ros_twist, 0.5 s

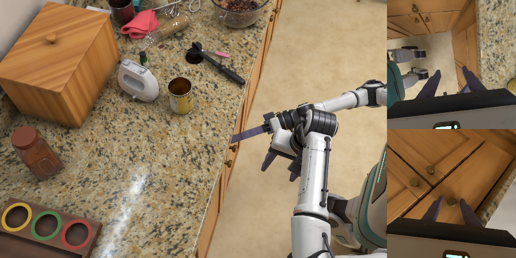R 576 -52 790, 77 56 -32, -7 57 82, 56. L 389 112 1002, 18 2 -98, 98 12 18, 70. Base. Camera 373 601 1946, 26 -46 -85, -90 -43 -4

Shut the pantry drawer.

right_twist: {linear: {x: -0.095, y: -0.053, z: 0.042}, angular: {x: -0.03, y: 0.08, z: 0.12}}
right_gripper: {position: 0.056}
left_twist: {linear: {x: 0.000, y: 0.000, z: 0.000}, angular: {x: 0.00, y: 0.00, z: 0.00}}
left_gripper: {position: 0.070}
cmd_vel: {linear: {x: 0.000, y: 0.000}, angular: {z: 0.000}}
